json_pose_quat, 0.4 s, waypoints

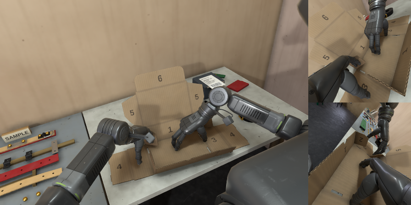R 487 -62 14, 3 5 -100, 18 98 5, 96, tips 10 -14 121, 24 105 124, 6 106 126, -10 40 66, -21 39 60. L 514 114 46, -1 -7 -100, -72 69 -4, 88, tips 15 5 125, 24 -97 126, 6 -99 125, -10 -40 66, -21 -39 60. Base. Camera -41 252 658, 77 -27 -58, -40 -91 -10
{"right": {"position": [0.487, -0.062, 0.014], "rotation": [0.013, 0.092, 0.995, 0.024], "gripper": 0.096, "thumb": [0.010, -0.014, 0.121], "index": [0.024, 0.105, 0.124], "middle": [0.006, 0.106, 0.126], "ring": [-0.010, 0.040, 0.066], "little": [-0.021, 0.039, 0.060]}, "left": {"position": [0.514, 0.114, 0.046], "rotation": [0.018, 0.392, -0.919, 0.031], "gripper": 0.088, "thumb": [0.015, 0.005, 0.125], "index": [0.024, -0.097, 0.126], "middle": [0.006, -0.099, 0.125], "ring": [-0.010, -0.040, 0.066], "little": [-0.021, -0.039, 0.060]}, "base": [0.000, 0.000, 0.000]}

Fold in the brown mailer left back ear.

{"right": {"position": [0.484, -0.064, -0.002], "rotation": [0.006, 0.090, 0.995, 0.034], "gripper": 0.090, "thumb": [0.011, -0.006, 0.123], "index": [0.024, 0.106, 0.124], "middle": [0.006, 0.105, 0.126]}, "left": {"position": [0.532, 0.092, 0.032], "rotation": [-0.051, 0.334, -0.941, 0.019], "gripper": 0.089, "thumb": [0.015, 0.006, 0.124], "index": [0.024, -0.098, 0.125], "middle": [0.006, -0.098, 0.125], "ring": [-0.010, -0.041, 0.066]}}
